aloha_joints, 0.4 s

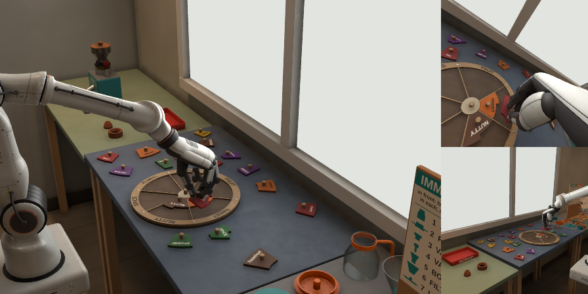R joints 13 -13 126 -16 35 2, 536 -107 865, 0 -1 -100, 95 -32 0, 3, tips 21 53 176, 34 78 178, 9 78 178, -15 60 82, -31 59 74. Torso joints 307. Base. Camera -115 -1390 1696, 45 78 -43, 87 -50 -1
[0.233, -0.221, 2.195, -0.287, 0.614, 0.027, 0.02, 0.021, 0.053, 0.176, 0.034, 0.078, 0.178, 0.009, 0.078, 0.178, -0.015, 0.060, 0.082, -0.031, 0.059, 0.074, 0.307, 0.000, 0.000, 0.000]

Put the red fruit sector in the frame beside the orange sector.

[0.227, -0.152, 2.150, 0.097, 0.600, -0.531, 0.00, 0.022, 0.058, 0.175, 0.033, 0.076, 0.177, 0.009, 0.076, 0.177, -0.014, 0.060, 0.082, -0.030, 0.059, 0.074, 0.307, 0.000, 0.000, 0.000]
